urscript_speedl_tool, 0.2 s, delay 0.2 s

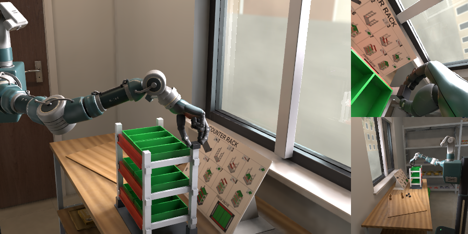R 68 432 1126, 20 91 -36, 90 -2 44, 26, tips 16 26 125, 24 66 126, 7 66 125, -10 43 56, -22 42 51. Base. Camera 776, 1 30 95, 100 -2 0

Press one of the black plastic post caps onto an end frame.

speedl(in_tool([-0.002, 0.005, -0.109, 0.02, 0.03, -0.06]), a=5)
rq_move(155)
set_thumb([0.000, -0.020, 0.000])
set_index([0.001, 0.025, 0.001])
set_middle([0.000, 0.029, 0.000])
set_ring([0.001, -0.006, 0.012])
set_little([-0.003, 0.004, 0.011])
set_base([0.000, 0.000, 0.00])
